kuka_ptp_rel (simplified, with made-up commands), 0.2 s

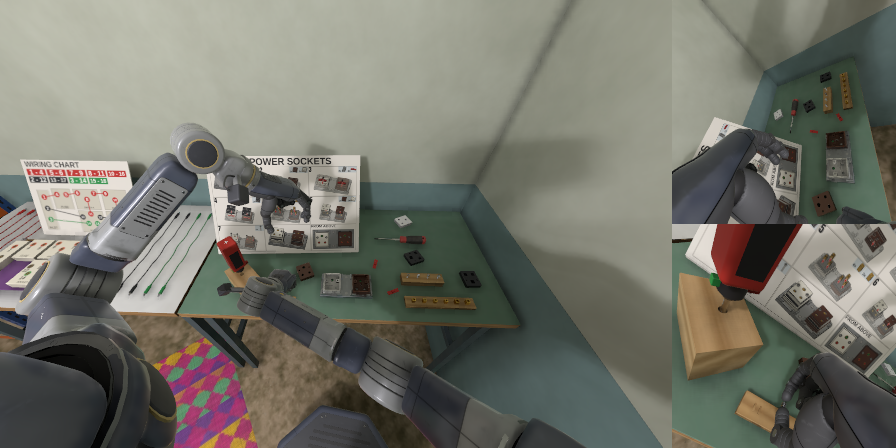R joints -48 47 -32 47 -12 -75 71, 432 248 33, 0 0 -100, 100 8 0, 1, tips 18 34 106, 18 58 108, 7 43 67, -10 41 59, -22 40 54. L joints 56 76 -59 102 88 -86 -9, 473 192 323, 0 0 -100, -64 76 0, 71, tips 15 -4 124, 24 -90 125, 6 -89 125, -10 -40 66, -21 -39 60. Torso joints 629. Base. Camera 114 17 693, 70 12 -70, 17 -99 0

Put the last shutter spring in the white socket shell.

R: PTP_REL {A1 5.52, A2 -3.70, A3 -0.28, A4 9.46, A5 -0.93, A6 -2.65, A7 -4.80}
R: GRIP(0.0)
L: PTP_REL {A1 -0.06, A2 0.03, A3 -0.01, A4 -0.01, A5 -0.02, A6 0.01, A7 0.05}
L: GRIP(70.3)
